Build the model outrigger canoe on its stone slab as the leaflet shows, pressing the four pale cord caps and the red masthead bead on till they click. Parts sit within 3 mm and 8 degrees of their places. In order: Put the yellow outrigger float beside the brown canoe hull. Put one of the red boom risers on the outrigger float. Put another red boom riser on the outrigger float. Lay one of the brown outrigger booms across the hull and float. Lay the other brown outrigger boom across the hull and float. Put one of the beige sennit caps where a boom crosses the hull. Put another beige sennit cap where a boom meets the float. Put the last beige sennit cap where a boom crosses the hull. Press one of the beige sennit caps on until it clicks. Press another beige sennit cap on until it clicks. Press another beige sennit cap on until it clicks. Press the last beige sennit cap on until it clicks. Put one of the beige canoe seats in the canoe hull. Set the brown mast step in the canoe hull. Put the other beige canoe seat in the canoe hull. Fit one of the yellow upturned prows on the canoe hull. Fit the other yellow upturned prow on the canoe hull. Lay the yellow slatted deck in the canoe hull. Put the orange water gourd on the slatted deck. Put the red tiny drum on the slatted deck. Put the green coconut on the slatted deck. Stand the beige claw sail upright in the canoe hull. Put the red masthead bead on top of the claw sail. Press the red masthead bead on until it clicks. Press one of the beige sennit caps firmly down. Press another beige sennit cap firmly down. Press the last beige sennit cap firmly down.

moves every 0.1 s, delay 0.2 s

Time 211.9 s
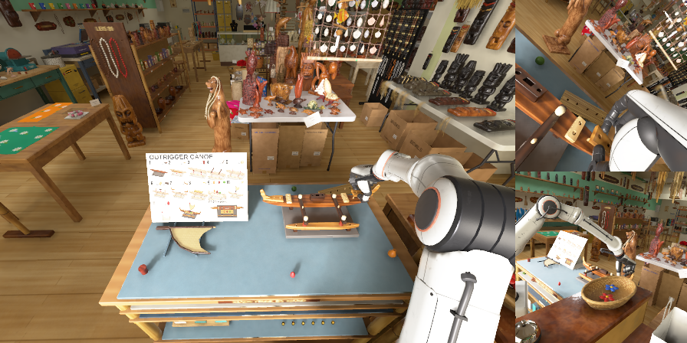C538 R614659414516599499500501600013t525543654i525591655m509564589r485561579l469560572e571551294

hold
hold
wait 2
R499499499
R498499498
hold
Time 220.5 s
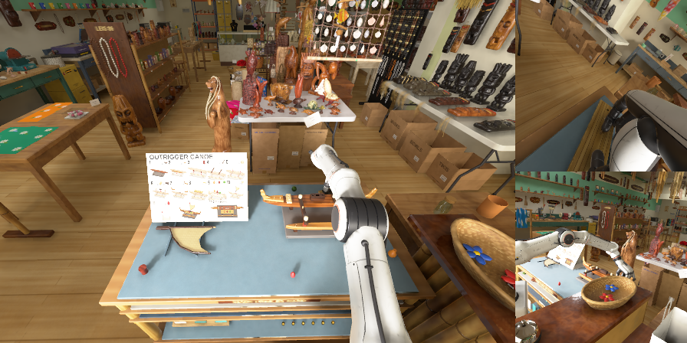C538 R602681440500600500596500528023t524535655i524596656m509562591r486559581l469559573e559591326

hold
R501494499
R500486498
R499474497
R498465496
R496459494500501500500
R494458490500502500500
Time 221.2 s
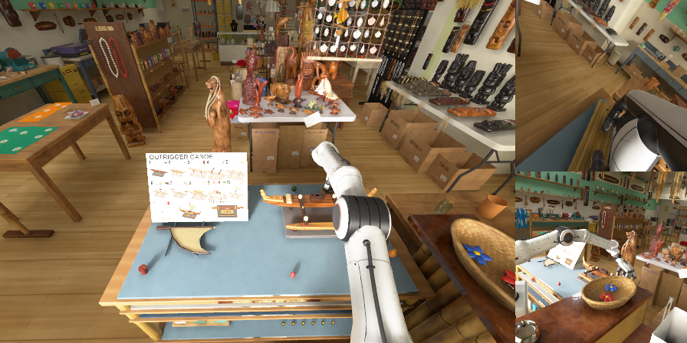C538 R602675440500600500596500529024t523535655i524596657m509564590r486560580l469560572e559588325

R489459485500503500500
R484462479499504500500
R479469472499505500500
R473478466499506500500
R469487461499507500500
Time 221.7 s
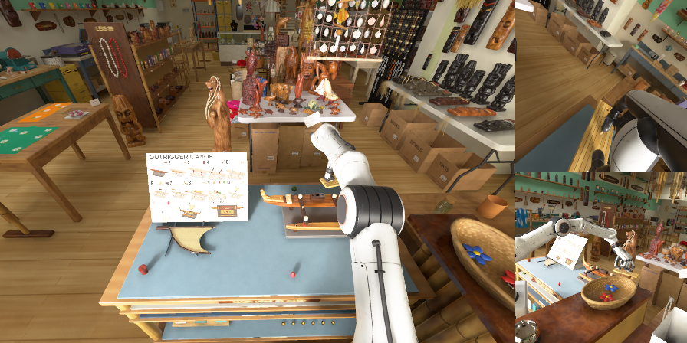C538 R597654434500600501597500524024t523535655i524596657m509564590r486560580l469560572e556574319

R466496459499508500500
R465503456498509501500
R464506455498509501500
R467507458498508500500
R470509462498507500500
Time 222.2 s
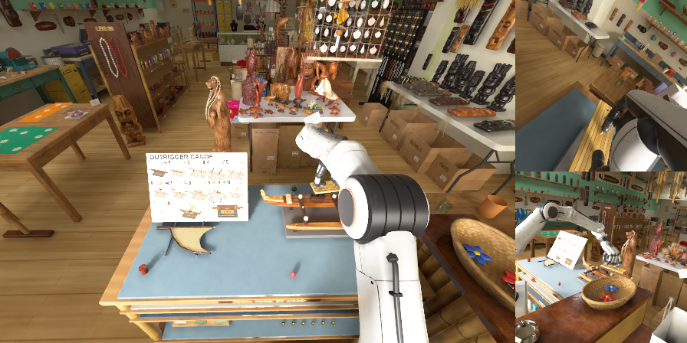C538 R582648417500600501599500513024t523535655i524596657m509564590r486560580l469560572e548556305

R477511471498505501500
R487512482499503501500
R495509491
hold
hold
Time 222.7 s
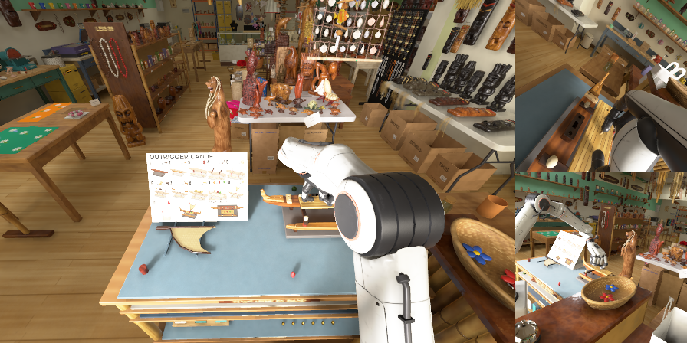C538 R566653398500600501600500500024t523535655i524596657m509564590r486560580l469560572e543549297

R500499499499501500500
hold
hold
hold
R501501499
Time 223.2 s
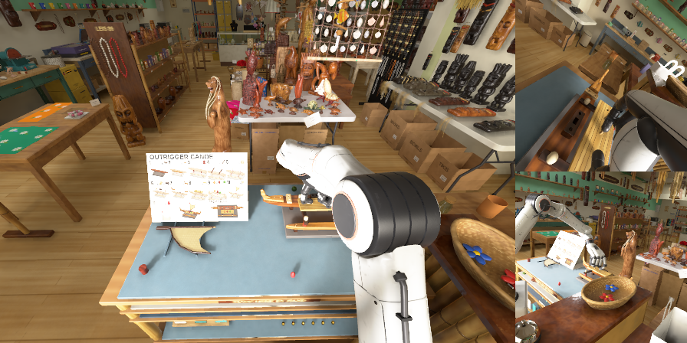C538 R565655397500600500600500499024t523535655i524596657m509564590r486560580l469560572e543550298

R500505499500501500500
R500507499
R500507499
R501507498501500500500
R501506498
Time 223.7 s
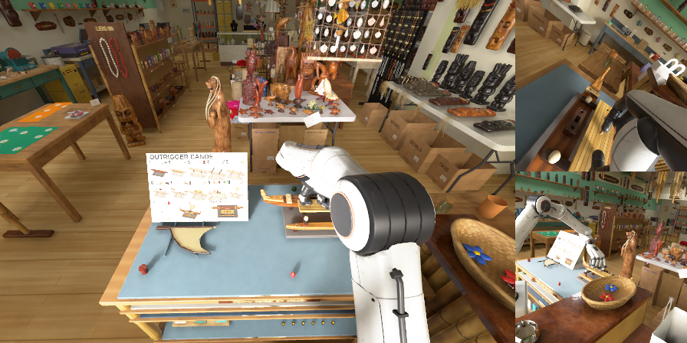C538 R565657398500600499600500498024t523535655i524596657m509564590r486560580l469560572e543551299

hold
R500500499
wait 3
R501494499
R501488499
R500484498
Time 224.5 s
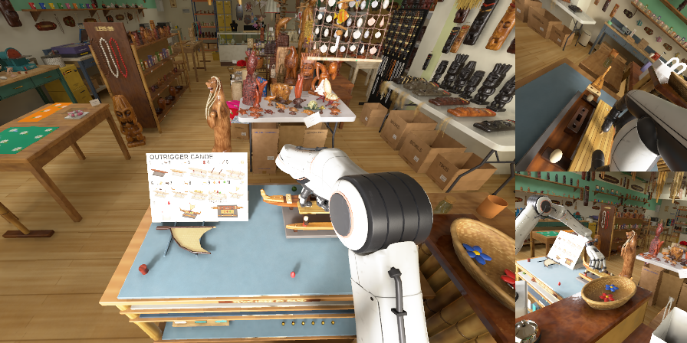C538 R565659398500600500600500498024t523535655i524596656m509564590r486560580l469560572e543551300

R500486498
R500491499
hold
R501499499t502509498m500500499r500501499
hold
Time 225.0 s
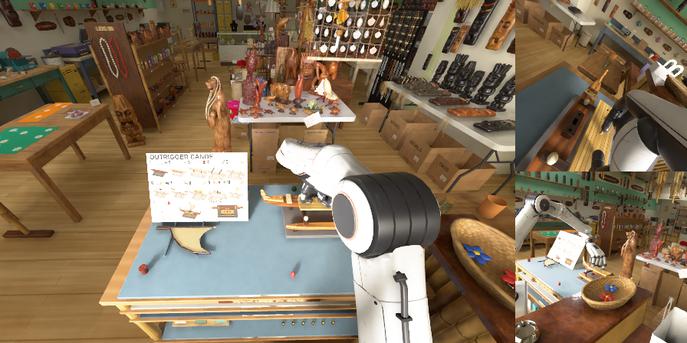C538 R565654398500600500600500498024t523535655i524596657m509564590r486560580l469560572e543550298

hold
R501500498500500499500
R501503498
R500505499
R500506499
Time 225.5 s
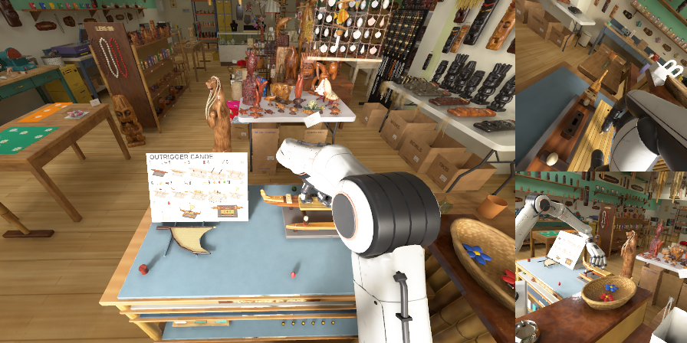C538 R565654398501600500600499498023t524535655i524596657m509564589r486561579l469560572e543550298

R500508499
R500508498
R501507498
R501506498
hold
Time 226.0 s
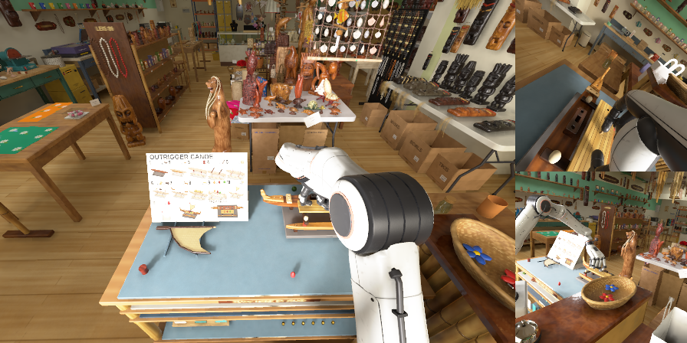C538 R565658398501600500600499498023t524535655i524596656m509564589r486561579l469560572e542551299

hold
Rt500504499i500496499
R500500499t500499500i500499500
Ri500501500
Rt500498500i500502500
Rt500497500i500503500
Rt500497500i500503500
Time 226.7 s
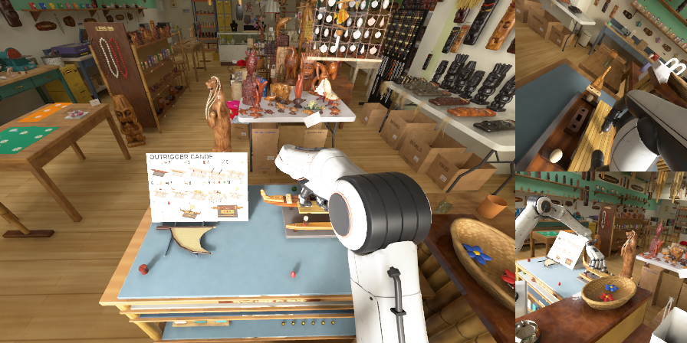C538 R565659398501600500600499498024t524535655i524596656m509564589r486561579l469560572e542551300

Rt499497502i499505502m500499506r500500504l501497503
Rm500499508r500498505l500498504
Ri499502501m500500508r500497510l501497508
R501497499t500503498i500497498m500499511r500497511l501498510
R501490498t500502499i500499500
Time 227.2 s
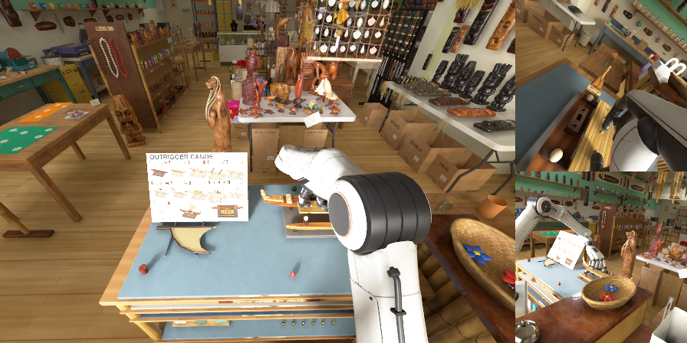C538 R565659398501600500600499498030t523531656i523601658m509563593r486560582l469558574e542551300

R502482496500501500500t500504498i500497499m500500503r500500501l501500502
R508476488501506499500t501503499m500500501r500500501l500500501
R514477479503511499500t500501500i500499499r500501500l500500499
R520488471505515499500t500499500i500499500r500500501l500500501
R523500466505518498500t500501500i500499500
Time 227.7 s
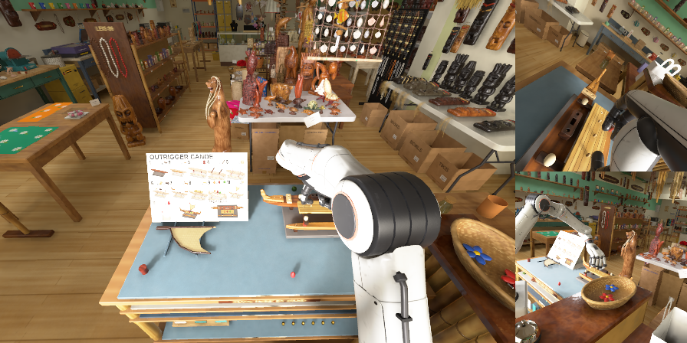C538 R567653395502600501600498495025t523534655i523599657m509562604r486557593l470556584e543549297

R523509465505518498500
R523512466505518498500
R525514467505519497500
R526513470504519497500
R527514472504519497500
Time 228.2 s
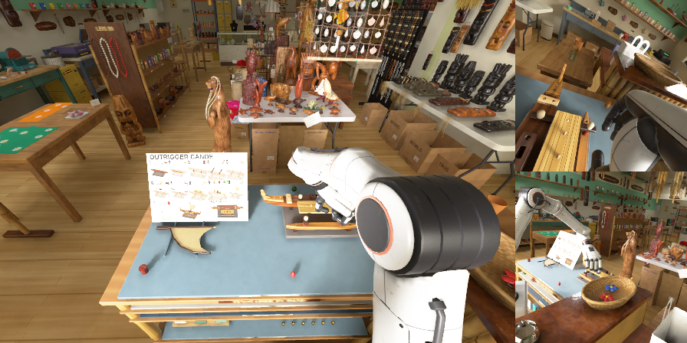C538 R578653379506599510593498464024t523535655i524598657m509562605r486557594l470556585e547543288

R529514475504519497500
R530514478504518497500
R531514482504518496500
R533515484503519495500
R535514487503519495500
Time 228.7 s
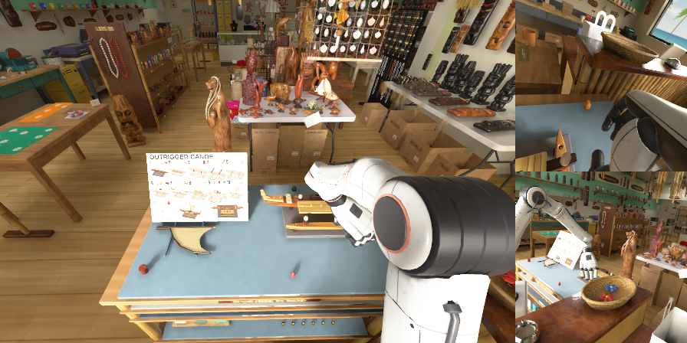C538 R592660366515598515577498436023t523535655i524598657m509562605r486557594l470556585e551543288

R536513491503518495500
R537514492503518495500
R538514494503518495500
R538514495503518495500
R535512496503516495500
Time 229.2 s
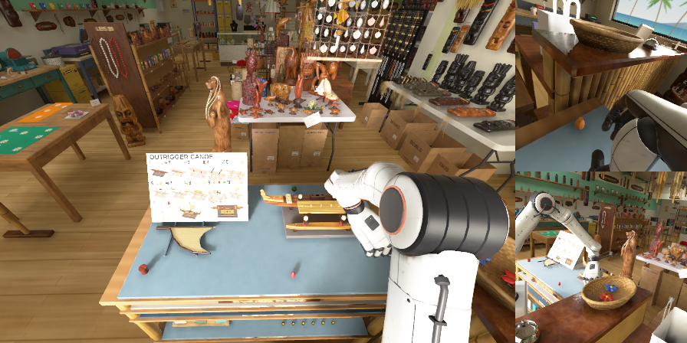C538 R613669359530594513547498412023t523535655i524598657m509562605r486557594l470556585e559549296

R531511496503514495500
R522507496502510497500
R513504497501506498500
R505501498
R501500499501501499500
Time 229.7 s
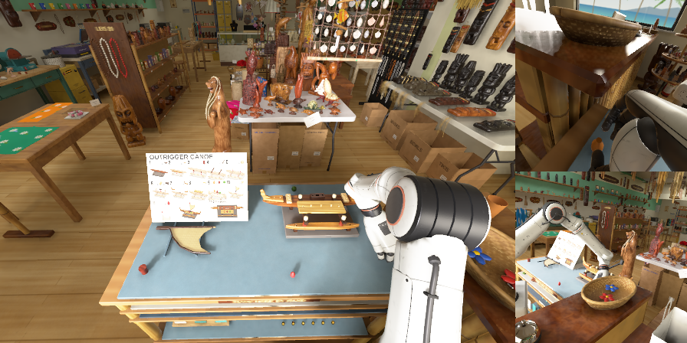C538 R631675357540591507520499402023t523535655i524598657m509562605r486557594l470556585e568558304

hold
hold
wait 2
R500499500
hold
hold
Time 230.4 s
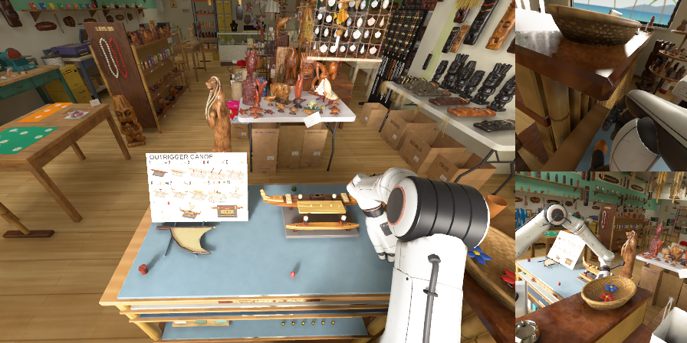C538 R632676356542591507517500401023t523535655i524598657m509562605r486557594l470556585e569559305

R499500499
hold
hold
R499507498
R498515498
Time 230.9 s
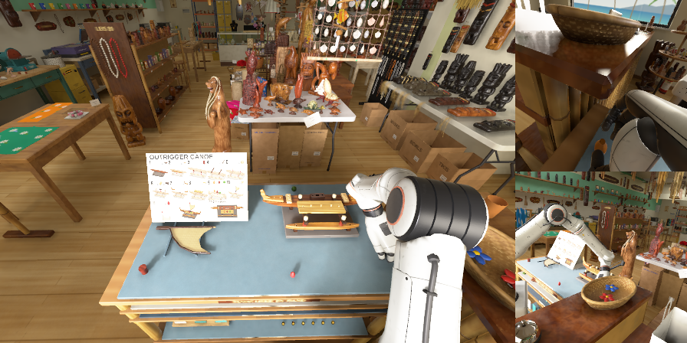C538 R632676357542591507517500401023t523535655i524598657m509562605r486557594l470556585e569559305

R498518498500499500500
R499514499
R500507498
hold
hold
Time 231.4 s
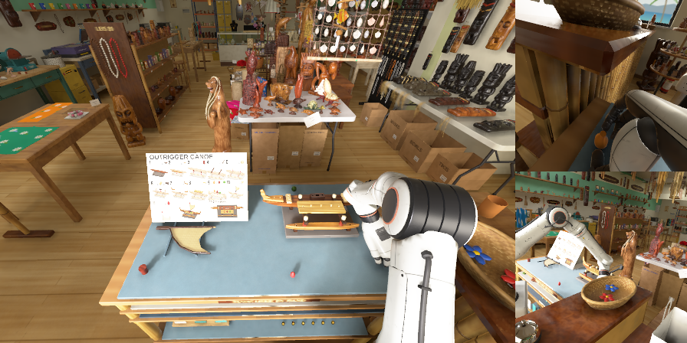C538 R631683356542591507518500402023t523535655i524598657m509562605r486557594l470556585e569562307

Rt501503500i501497500
Rt501505500i501495500
Ri501495500
Rt500503500i500495500
Rt500502500i500495500
Rt500502500i500495500
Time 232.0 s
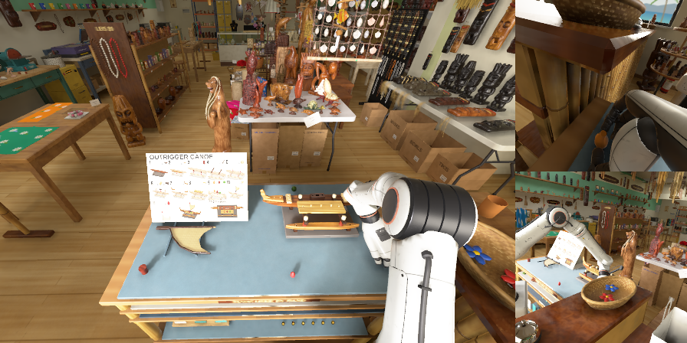C538 R631683356541591507518500402017t524539655i525593657m509561605r486557594l470556585e569562307

Rt500503500i500495500
Rt500503500i501495500
Rt500500499i500499499
Rt500502498i500497498m500500498r500500498l501500498
Rt501504498i501495497m500500495r500500496l501501496
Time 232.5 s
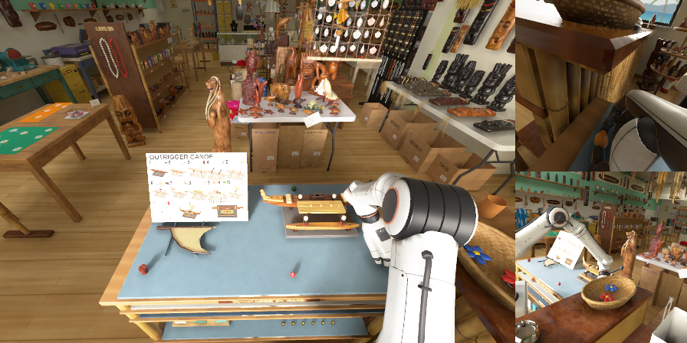C538 R631683356541591507518500402011t524542655i525588657m509561605r486557594l470556585e569562307

Rt501505498r500500496
R499499500t501507498i501494498m500500495r500500496l501501496
R495499501m500500496r500500496l501501497
R491499503m500500496r500501496l501501497
R487499505m500500496r500501496l500501497
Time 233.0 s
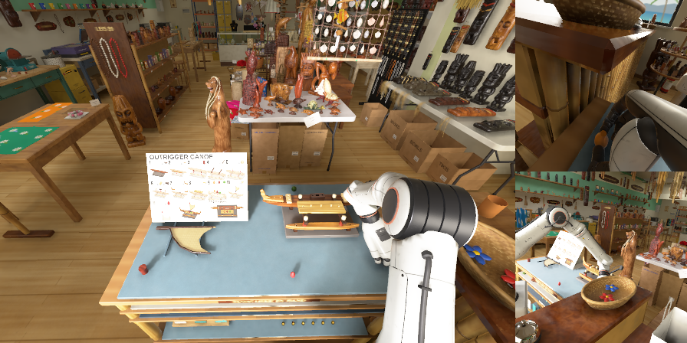C538 R631683356541591507518500402010t525543654i525586656m509562599r486557589l470557580e569562307

R485500506t500506498m500500496r500501496l500500497
R484500506m500500496r499501496l500500497
R484499505m500501496r499501497l500501497
R484499505
R485499505m500502498r500502498l500501498
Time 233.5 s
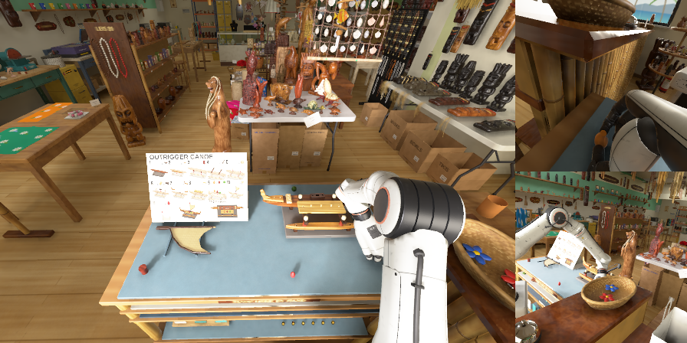C538 R624683359542591507518500402009t525543654i525586656m509562593r486558583l470558575e566562309

R487499505
R490499503
R495500501
Rr499501499
hold
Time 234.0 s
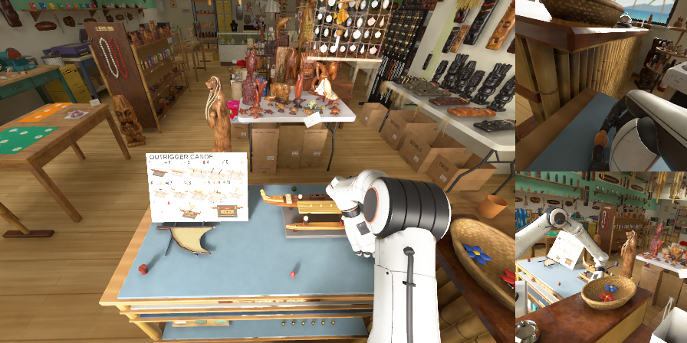C538 R617683362542591507518500402011t525543654i525586656m509564589r486560580l469559572e563563310

hold
Rt500503499i500497499
R500498499t500499500i500499500r501500500
Ri500501500
Rt500499500i500502500
Rt500498500i500502500
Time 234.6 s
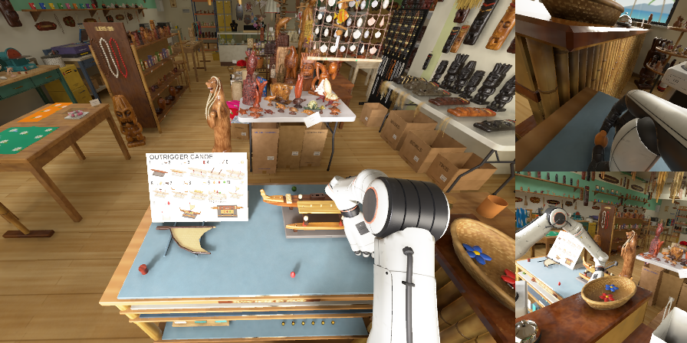C538 R616683363542591507518500402012t525542655i525586657m509564589r486561579l469559572e563563310

Rt500497500i500503500r499500500
Rt499492500i499509499m500499506r499500504l501498505
Rt499495500m500499508r499498505l500498505
Ri499506500m500500508r500496506l501496505
Rm499500508r500498507l501498506
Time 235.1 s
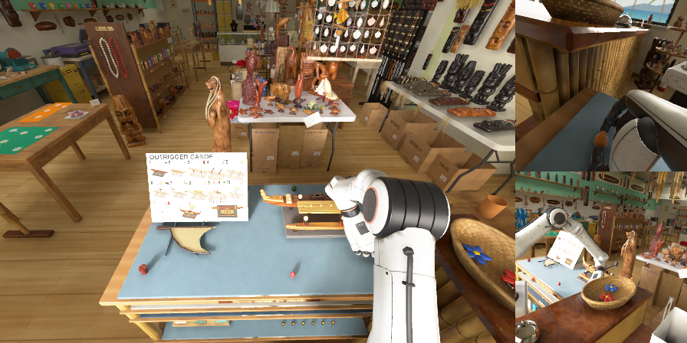C538 R616683363542591507518500402019t524538655i525592656m509563591r486560581l469559573e563563310

Rm499499507r500499506l501499505
Rm500499506r500501505l500501504
Rr500500503l501500503
Rr500500503
hold
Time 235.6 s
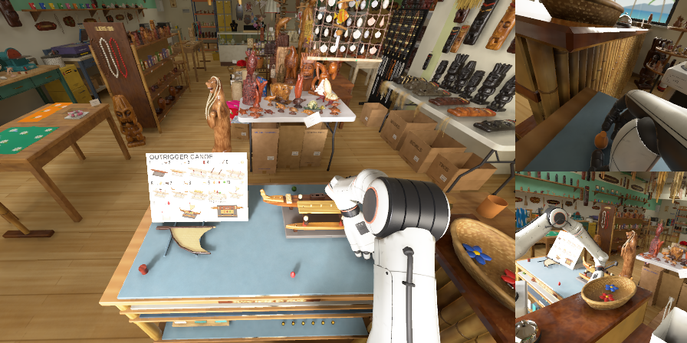C538 R616683363542591507518500402024t524535655i524598656m509562604r486557591l469555582e563563310

R500495499l500500501
R501486499
R501474499
R500464499
R500465499
